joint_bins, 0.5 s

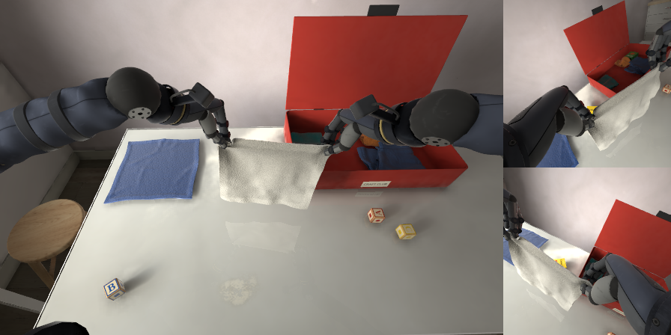R joints 109 53 -112 122 64 -44 77, 510 -103 298, -1 34 -94, 98 21 6, 0, tips 16 43 122, 21 58 125, 5 55 124, -13 53 122, -27 55 109. L joints 72 57 -68 123 62 -63 62, 508 124 298, 0 -34 -94, -98 21 -7, 0, tips 13 -37 125, 17 -50 125, 4 -49 127, -13 -47 122, -28 -49 110. Torso joints 704. Base. Head 8 50. Camera 126 11 671, 64 9 -77, 14 -99 0

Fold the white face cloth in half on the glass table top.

128 128 128 128 128 128 128 0 128 128 128 128 128 128 128 128 128 128 128 128 128 128 128 128 128 128 128 128 128 128 0 128 128 128 128 128 128 128 128 128 128 128 128 128 128 128 128 128 128 128 128 128
